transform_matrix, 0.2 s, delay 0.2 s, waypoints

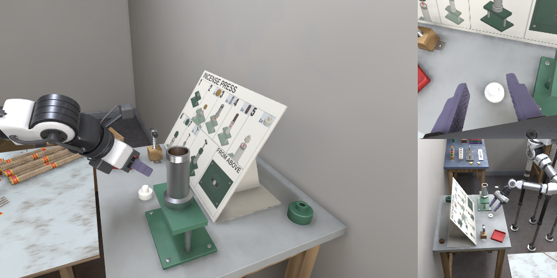R 699 164 874, 69 5 -72, 7 -100 0, 48. Base. Camera 412 -289 1192, 70 58 -42, 66 -75 5
matrix: 0.722 0.069 0.688 0.699 0.050 -0.998 0.048 0.164 0.690 0.000 -0.724 0.874; gripper: 0.048
base: 0.000 0.000 0.000

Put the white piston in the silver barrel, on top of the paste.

matrix: 0.723 0.068 0.688 0.708 0.049 -0.998 0.047 0.162 0.689 0.000 -0.724 0.849; gripper: 0.036
